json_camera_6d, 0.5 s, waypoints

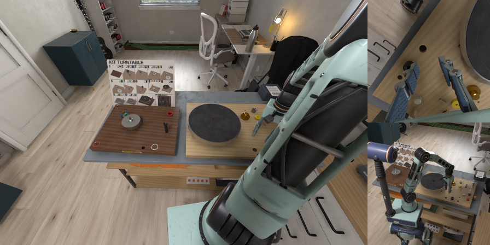R 367 60 654, 0 66 75, -80 -46 40, 48. Base. Camera 640, 0 -67 -74
{"arm": {"position": [0.367, 0.060, 0.654], "rotation": [-0.603, 0.599, -0.527, -0.798, -0.456, 0.395], "gripper": 0.048}, "base": [0.000, 0.000, 0.000]}

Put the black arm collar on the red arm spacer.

{"arm": {"position": [0.426, 0.094, 0.653], "rotation": [-0.690, 0.539, -0.483, -0.724, -0.510, 0.465], "gripper": 0.048}, "base": [0.000, 0.000, 0.000]}
